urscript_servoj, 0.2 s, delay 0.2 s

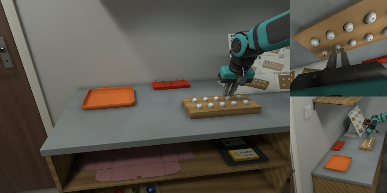R joints 17 -11 124 -5 47 14, 559 -170 848, 30 -16 -94, 47 88 0, 14. Camera 107 411 1155, 82 -37 -43, -42 -91 -3
servoj([0.3016, -0.1989, 2.1710, -0.0879, 0.8241, 0.2388])
rq_move(222)

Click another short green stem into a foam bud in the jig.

servoj([0.2793, -0.1906, 2.0991, -0.0927, 0.8893, 0.2587])
